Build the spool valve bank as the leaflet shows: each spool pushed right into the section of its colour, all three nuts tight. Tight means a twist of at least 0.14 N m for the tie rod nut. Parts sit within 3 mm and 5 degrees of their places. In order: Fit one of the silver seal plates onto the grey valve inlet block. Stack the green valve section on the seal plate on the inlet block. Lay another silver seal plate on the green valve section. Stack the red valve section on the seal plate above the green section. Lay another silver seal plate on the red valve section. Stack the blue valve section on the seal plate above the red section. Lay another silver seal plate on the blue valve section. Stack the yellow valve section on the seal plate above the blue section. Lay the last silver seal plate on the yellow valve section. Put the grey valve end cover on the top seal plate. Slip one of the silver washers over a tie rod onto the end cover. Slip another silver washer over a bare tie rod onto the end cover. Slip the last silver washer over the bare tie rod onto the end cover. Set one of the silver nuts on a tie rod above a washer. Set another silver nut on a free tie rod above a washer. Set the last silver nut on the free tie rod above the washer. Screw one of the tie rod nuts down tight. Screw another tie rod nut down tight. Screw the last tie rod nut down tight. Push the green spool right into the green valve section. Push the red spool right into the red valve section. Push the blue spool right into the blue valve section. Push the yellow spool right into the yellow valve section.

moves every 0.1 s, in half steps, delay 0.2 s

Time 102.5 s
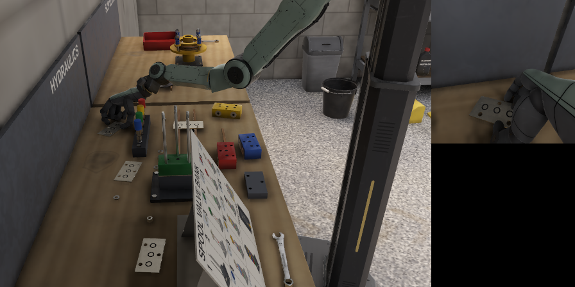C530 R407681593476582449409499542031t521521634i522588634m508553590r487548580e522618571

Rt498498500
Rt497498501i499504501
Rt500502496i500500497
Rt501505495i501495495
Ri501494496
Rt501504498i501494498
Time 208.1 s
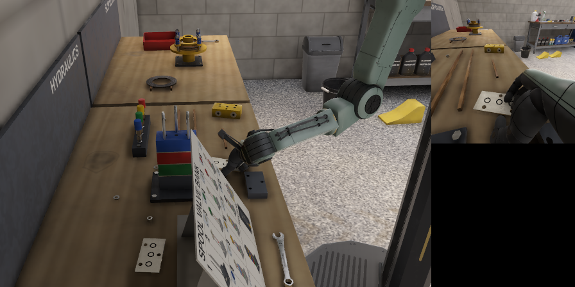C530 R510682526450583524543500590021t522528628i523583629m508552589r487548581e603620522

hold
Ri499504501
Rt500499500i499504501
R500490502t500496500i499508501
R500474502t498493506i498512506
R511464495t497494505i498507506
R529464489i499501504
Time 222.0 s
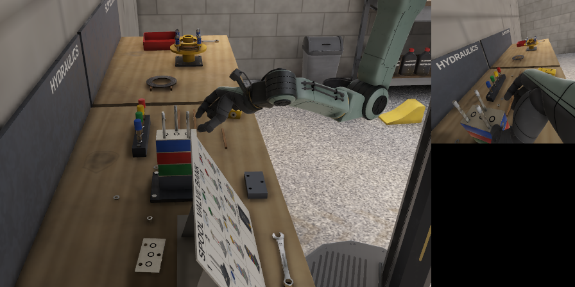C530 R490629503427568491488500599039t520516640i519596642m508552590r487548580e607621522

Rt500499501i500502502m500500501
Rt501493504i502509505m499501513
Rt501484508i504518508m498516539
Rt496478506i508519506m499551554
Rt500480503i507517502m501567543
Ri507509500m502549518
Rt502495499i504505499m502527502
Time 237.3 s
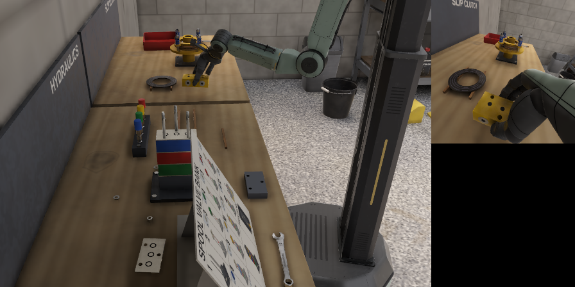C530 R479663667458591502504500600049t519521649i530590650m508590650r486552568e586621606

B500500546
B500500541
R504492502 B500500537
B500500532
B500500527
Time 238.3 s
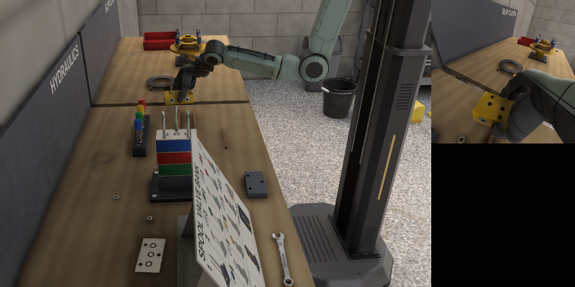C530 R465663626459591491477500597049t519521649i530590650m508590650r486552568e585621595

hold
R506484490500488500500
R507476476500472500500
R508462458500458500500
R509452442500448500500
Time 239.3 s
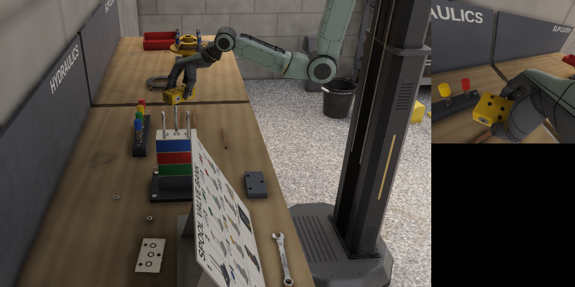C530 R468650605472591470426499568049t519521649i530590650m508590650r486552568e592622595

R505436401497436501500
R506436396497436501500
R507436395498436499500
R505436394498438499500
R503438393498438499500
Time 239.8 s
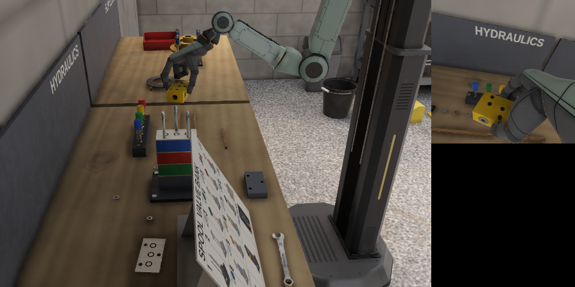C530 R470635577494591460401499514049t519521649i530590650m508590650r486552568e584621595

R503438393498436499500
R503440393498436499500
R503442393498438499500
R502442390498438499500
R501444392498436499500
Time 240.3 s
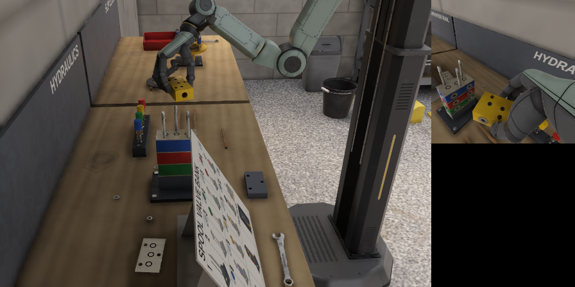C530 R472621547518592464410500456049t519521649i530590650m508590650r486552568e564615591

R502448394498438499500
R501452396498438499500
R502456399498438499500
R504462411498442499500
R504470423498446499500
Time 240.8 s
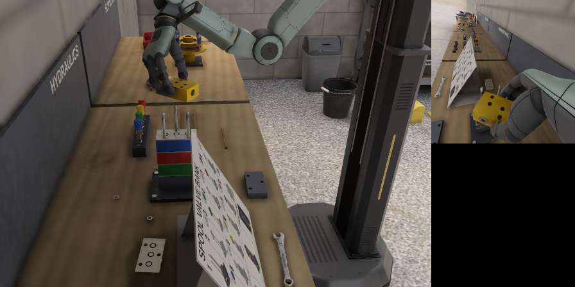C530 R473609519535591480451500413049t519521649i530590650m508590650r486552568e540600579

R502478438498452499500
R499488451500456500500
R499498467500464500500
R500508484499476502500
R502510497499488502500
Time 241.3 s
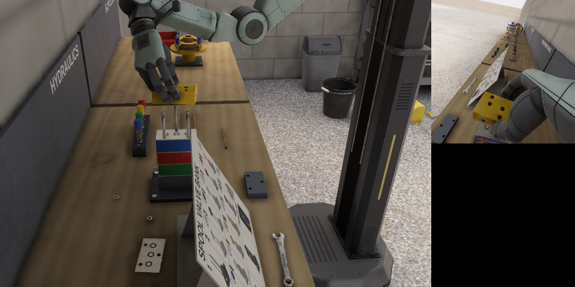C530 R474606502541591497494500400049t519521649i530590650m508590650r486552568e525579564

R503502502
hold
R501490503500500500500
hold
R500490500
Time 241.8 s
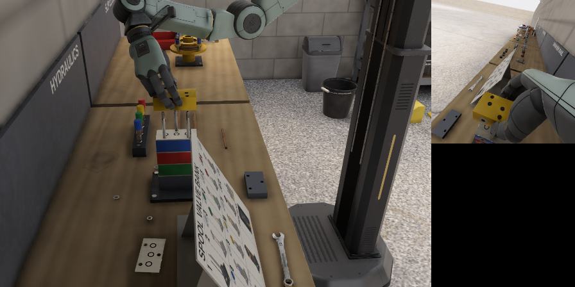C530 R474609500541591502506500400049t519521649i530590650m508590650r486552568e522574561

hold
R502494501499498502500
R500498500499496502500
R499500502
R499496502
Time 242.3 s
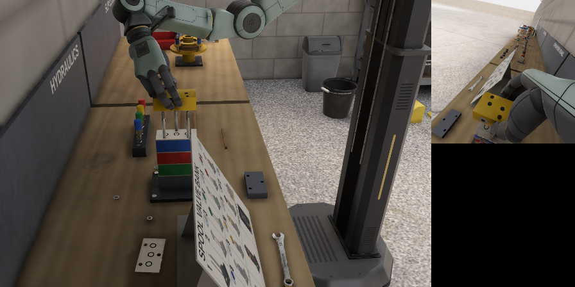C530 R474610500541591502507499400049t519521649i530590650m508590650r486552568e522574561

R501496503
R502498501
R502500501
R502498501
R501500503
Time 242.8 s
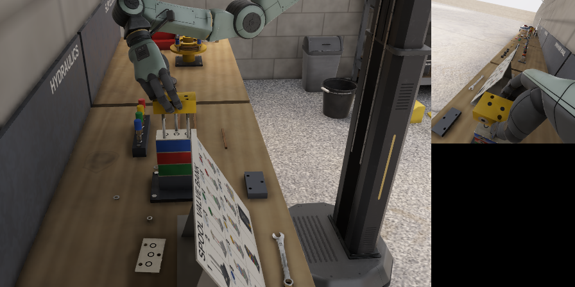C530 R474611500541591503508500400049t519521649i530590650m508590650r486552568e522574560

R499500502
R501500503
R502498501
R502498501
R500496500
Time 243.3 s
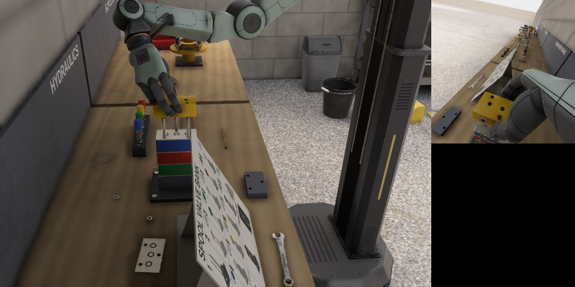C530 R474614500541591503508500400049t519521649i530590650m508590650r486552568e522574561

R500496500
R501496503
R501496503
R502496501
R500494500
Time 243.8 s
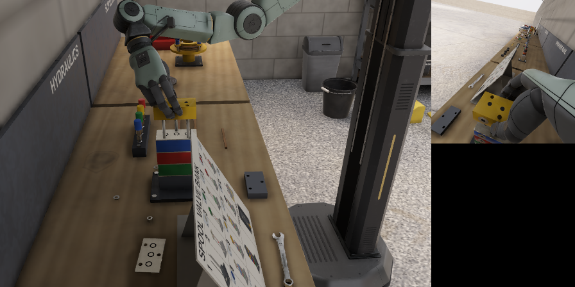C530 R474616500541591503508500400049t519521649i530590650m508590650r486552568e523574561

R500492500
R502490501
hold
hold
hold
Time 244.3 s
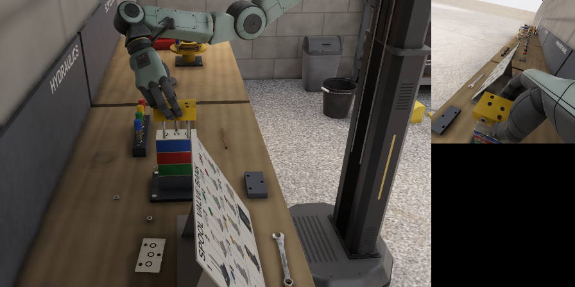C530 R474617500541591503508500400049t519521649i530590650m508590650r486552568e523575561

hold
hold
R502490501
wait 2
R502498501
R502508501
R502524501
R502534501
R502538501
R502536501
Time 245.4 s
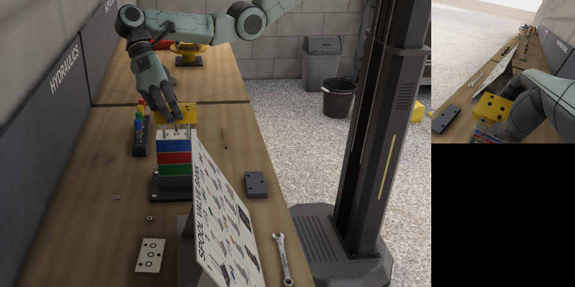C530 R474620500541591503508499400049t519521649i530590650m507590650r486552568e523575561

R502524501
R502510501
hold
R502494501
hold
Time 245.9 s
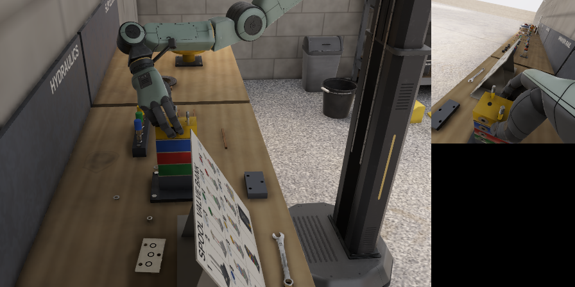C530 R474630500541591503508499400049t519521649i530590650m507590650r486552568e523576561

hold
R502498501t505531493i499484497m500484495
Rt502511498i500495499m500494498
Rt499500500i500501500m500501500
Rt500499500
R501498503i500501500m500501500
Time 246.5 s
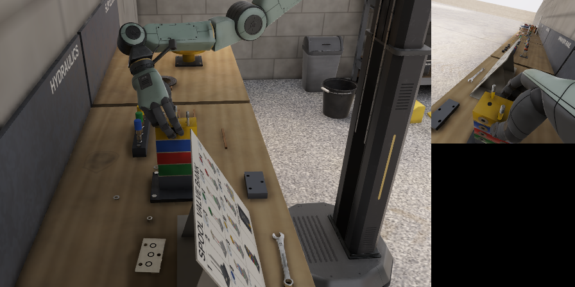C530 R474630500541591502508499400051t519520649i530590650m508590650r486552568e523575561

Rt501500500i500501500
Rt500498500i500503500m500503500
Rt500494500i500506500m500506500r500499503
Rt500493499i500509499m500509499r500499506
Rt501495500i500506500r500499506
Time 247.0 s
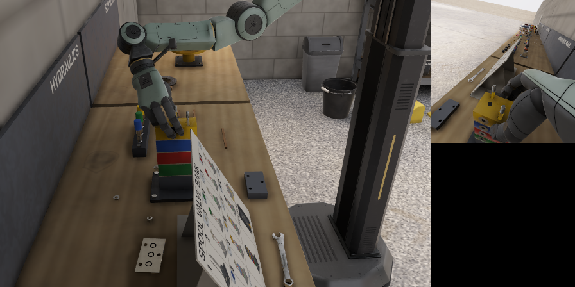C530 R474630500541591503508499400057t519517649i530594650m508594651r486552568e523575561

Ri500502500m500502500r500499506
Rt501500500r500498505
R500496500t500501500r500498505
R491478499
R484460500
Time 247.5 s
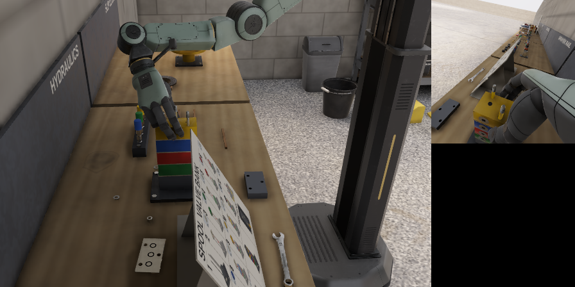C530 R474630500541591503508500400070t520512649i530600650m508600650r486549577e523575561

R494444503496500502500
R509438505492500505500
R524448510491500507500
R535458516491500507500
R540466519492500505500
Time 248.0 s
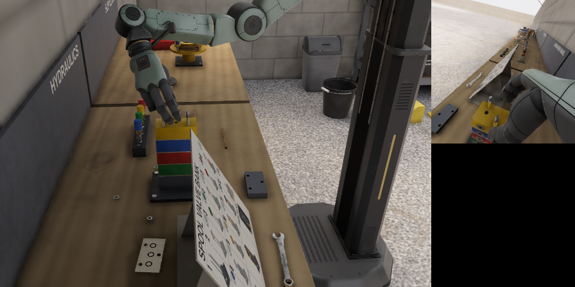C530 R473617500538593499508496400069t520512649i530600650m508600650r486548580e523576562

R540470519492500505500
R543482525493502508500
R544494528493502508500
R528498519
R509500508
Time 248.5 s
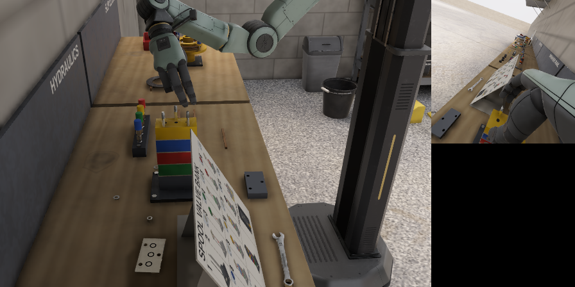C530 R484610506530595492507489401069t520512649i530600650m508600650r486548580e533591567

hold
R498502499500500500500
hold
hold
hold
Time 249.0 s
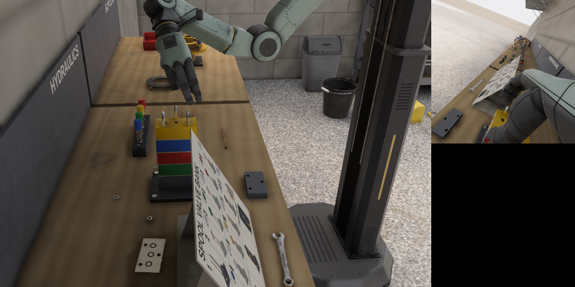C530 R486610508529595490507488401069t520512649i530600650m508600650r486548580e536595570

Rt500497501i499503501m500494498
Rt500490501i496512501m499478487
Rt500482500i493516500m499461467
Rt500480498i493519497m500462453
Rt500485498i493513497m502478456
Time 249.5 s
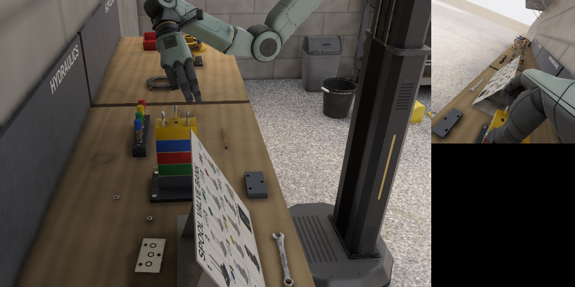C530 R486610508529595490507488401072t520505650i528609651m507583641r486548580e537595570

hold
hold
Rm500499497
hold
R500496500m500500499
R500484500e498484499
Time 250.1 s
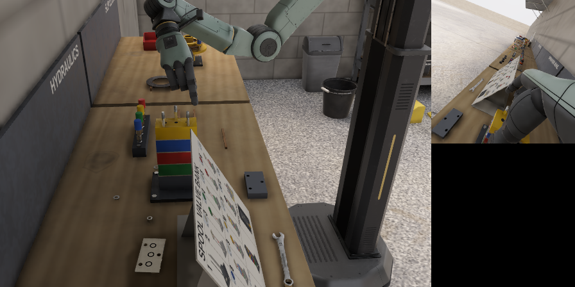C530 R486610508529595490507488401083t519487647i519625648m508552590r486548580e536595570

R500468500e500466500
R500456500e500456500
R502454501e498456499
R500456500e498458499
R500466500e500462500
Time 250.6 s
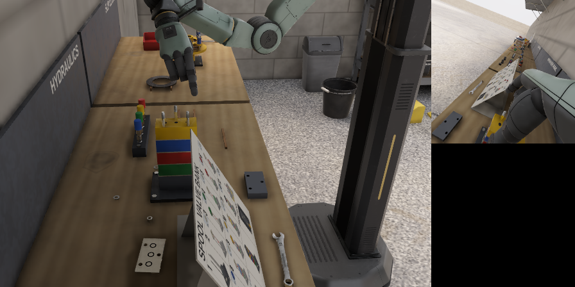C530 R486602508529595490507488401083t519487647i519625648m508552590r486548580e536588569

R500484500e502478501
hold
hold
hold
hold
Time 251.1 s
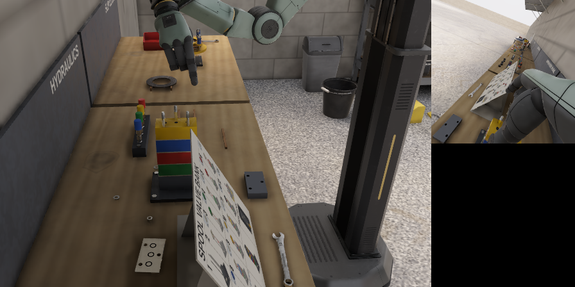C530 R486596508529595490507488401083t519487647i519625648m508552590r486548580e537581569

hold
B500500501
B500500503
B500500507
B500500512
B500500517
B500500521
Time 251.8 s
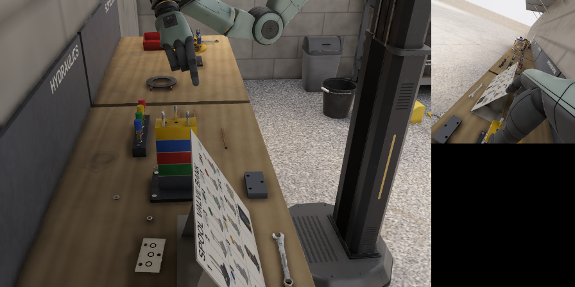C530 R487596506529595491508488401083t519487647i519625648m508552590r486548580e537581569

B500500525
B500500529
R501500498 B500500533
B500500536
B500500540
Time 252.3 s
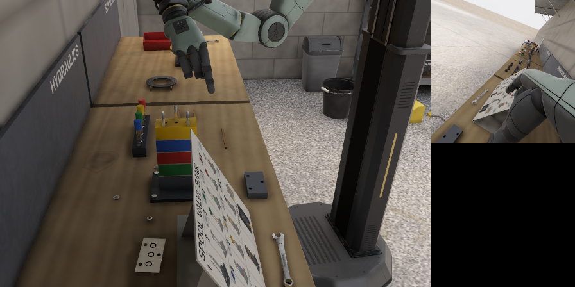C530 R496596493530595494518488402083t519487647i519625648m508552590r486548580e539581561

B500500544
B500500547
B500500550
B500500554
B500500556
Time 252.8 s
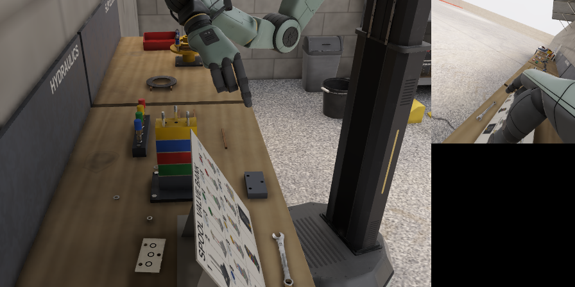C530 R515596474531595499534488407083t519487647i519625648m508552590r486548580e546581548

B500500558
B500500561
B500500563
R502500499 B500500565
B500500566
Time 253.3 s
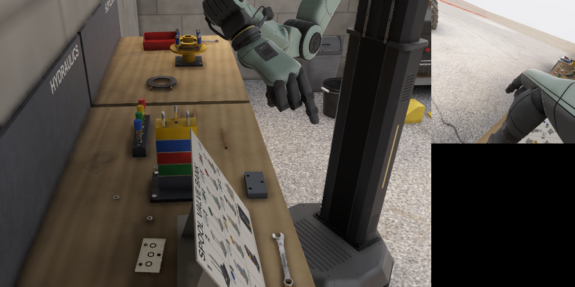C530 R545596452530595506554488417083t519487647i519625648m508552590r486548580e558581532

B500500568
R501498502 B500500569
B500500570
B500500570
B500500570
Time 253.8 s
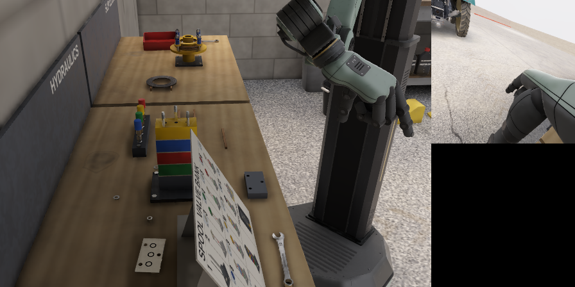C530 R581596438528595513572488431083t519487647i519625648m508552590r486548580e576581518

R500500500 B500500570
B500500569
B500500568
B500500568
B500500567
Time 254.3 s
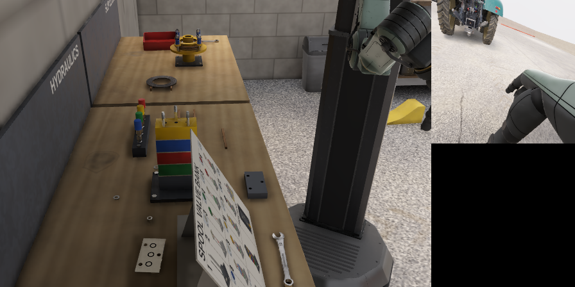C530 R629596433523595520589488456083t519487647i519625648m508552590r486548580e599581508

B500500565
B500500564
B500500562
B500500559
B500500556
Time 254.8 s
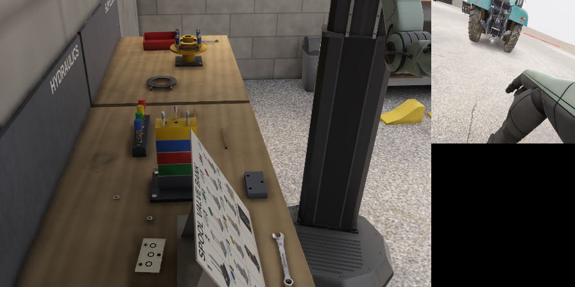C530 R666596438518595525597488477083t519487647i519625648m508552590r486548580e622581505

B500500554
B500500551
B500500548
R498500499 B500500545
B500500541
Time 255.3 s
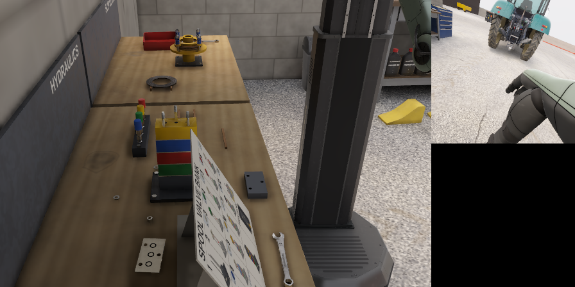C530 R702596453511595529599488500083t519487647i519625648m508552590r486548580e641581507

B500500537
B500500533
B500500530
B500500526
B500500521
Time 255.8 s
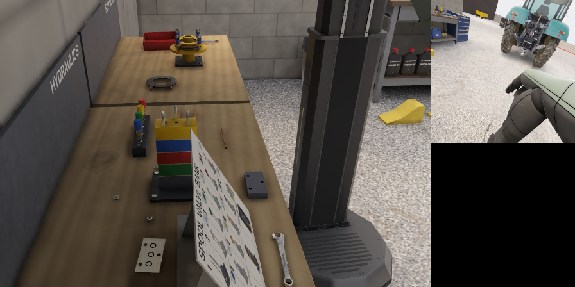C530 R721596466507595530598488515083t519487647i519625648m508552590r486548580e655581510

R498500499 B500500517
R497500498 B500500513
B500500508
B500500503
B501500499
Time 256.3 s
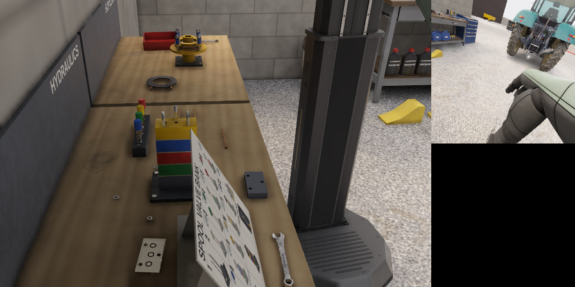C530 R730596472505595530597488522083t519487647i519625648m508552590r486548580e661581513

B502500495
B504500490
B506500486
B509500481
B511500477
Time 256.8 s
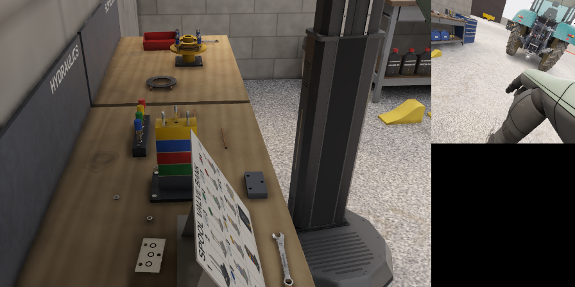C530 R728596470506595530597488520083t519487647i519625648m508552590r486548580e661581512

R498500499 B513500473
B514500469
R498500499 B516499465
B518499461
B520499458
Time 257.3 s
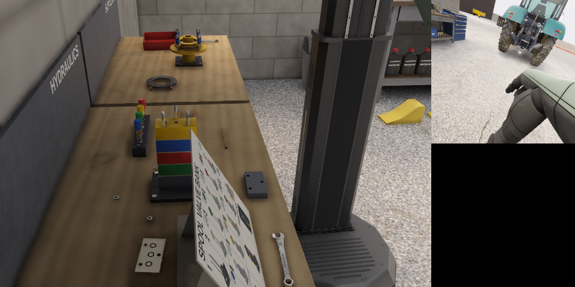C530 R718596455508595530599488511083t519487647i519625648m508552590r486548580e654581502

B521499455
R498500499 B522499451
B524499448
B526499445
B527498443
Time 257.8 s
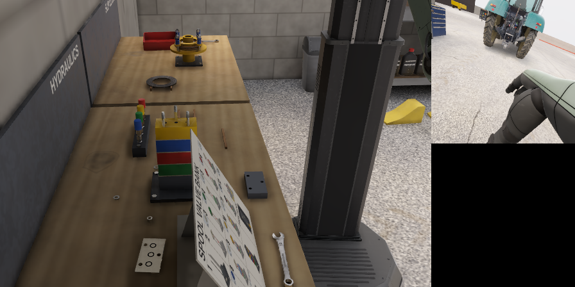C530 R695596430513595528599488495083t519487647i519625648m508552590r486548580e640581488

B528498440
R498500499 B529498439
B529498437
B530498435
B531498434
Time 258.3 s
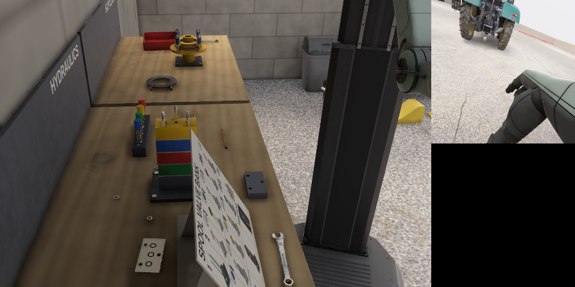C530 R653596400520595524595488470083t519487647i519625648m508552590r486548580e617581471

R498500500 B532498433
B532498432
B532498430
B532497430
B532497431
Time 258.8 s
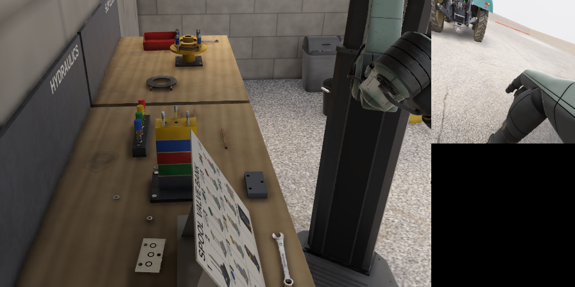C530 R603596382525595518583488446083t519487647i519625648m508552590r486548580e587581460

B532497433
B532498433
B532498434
B531498433
B530497434
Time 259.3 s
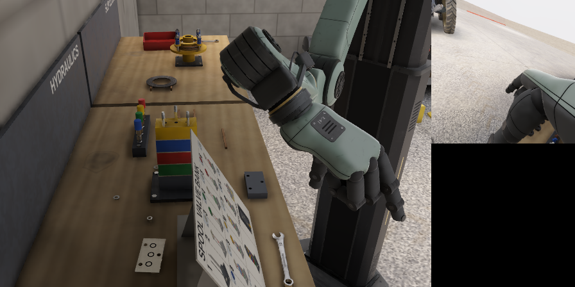C530 R548596377529595510566488426083t519487647i519625648m508552590r486548580e554581457

B529498437
B529498441
B528498442
B526498443
B525498446
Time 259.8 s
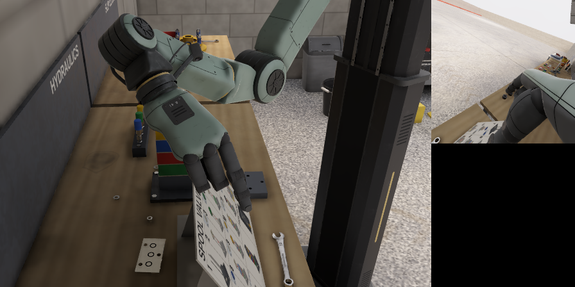C530 R503596385531595504548488413083t519487647i519625648m508552590r486548580e523581462

R501498502 B524498449
B522498453
B521498456
B519498459
B517498464
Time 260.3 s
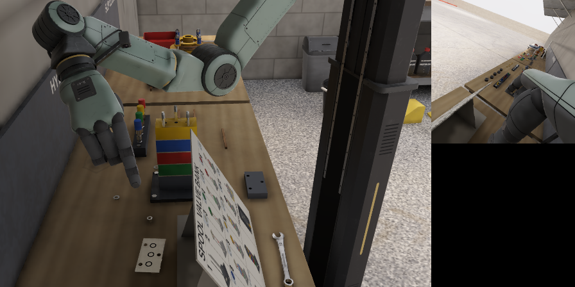C530 R464596401531595497528488405083t519487647i519625648m508552590r486548580e500581472

R503500500 B516499467
B514499471
B512499474
B510499478
B508499482
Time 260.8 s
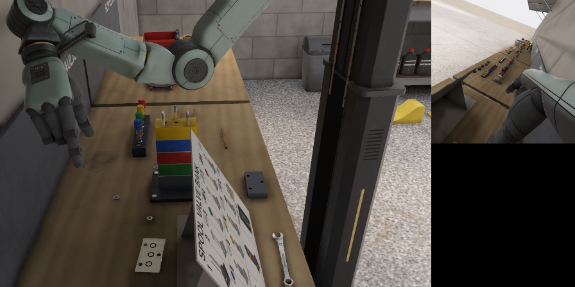C530 R438596417530595492514488402083t519487647i519625648m508552590r486548580e485581481

R502498497 B506499486
B504499489
hold
R502500501
hold
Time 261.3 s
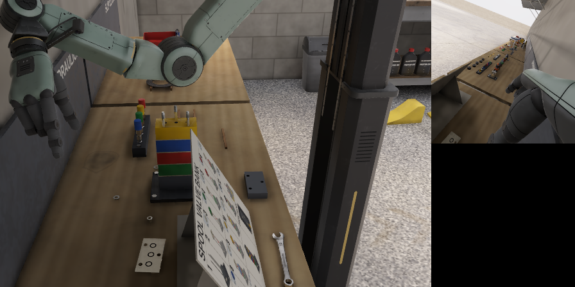C530 R430596423530595491509488401083t519487647i519625648m508552590r486548580e479581486

hold
hold
hold
hold
hold
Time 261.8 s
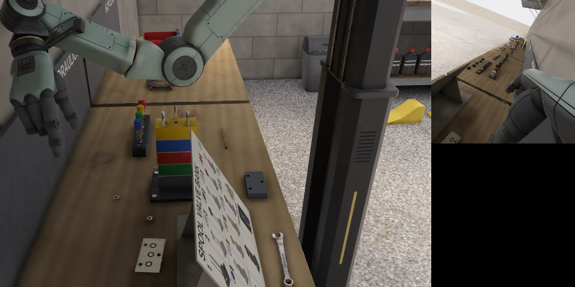C530 R430596424529595491508488401083t519487647i519625648m508552590r486548580e479581486

hold
B500500500
hold
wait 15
R505522499500498500500t500507501i500491502
R514548497501492503500t500511501i500488502
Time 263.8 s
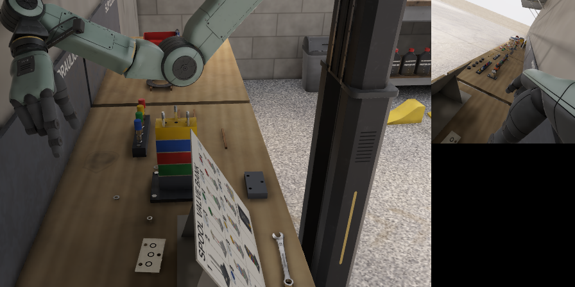C530 R430596424529595491508488401083t519487647i519625648m508552590r486548580e479581486

R522574495501478505500t500513501i500486501
R528590496500466507500t500511500i500489500
R534600497498458511500t500511500i500490500
R539604501499454513500t500510499i500490495
R542604504497452512500t500510495i500489490
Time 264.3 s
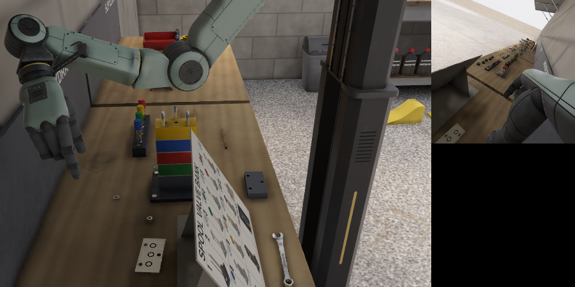C530 R434611423527596495524489404060t520501649i519609650m508552590r486548580e483584485

R544600505497450512500t501511487i500494492
R548600510497446512500t500504493i501496492
R551598512495444511500t499500496i501498495
R550594514495444511500t500501497i500499498
R551588517494444513500t501505496i500499501m500500499r500500499
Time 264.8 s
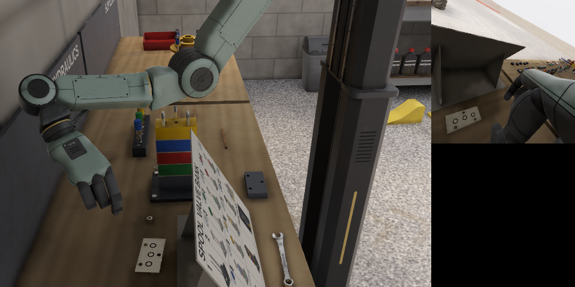C530 R445640425516599503567492426037t520518639i520594640m508552590r486548580e488587481

R551580520494444510500t500501497i500500499m500500501r500501500
R548570522495446509500t499501500i500498499m500499500
R538554518495450509500t500504500i501495498m500500497r500500498
R528540515494458506500t501500498i500501499m500501500r500499500
R517526510495470504500t501499498m500500501
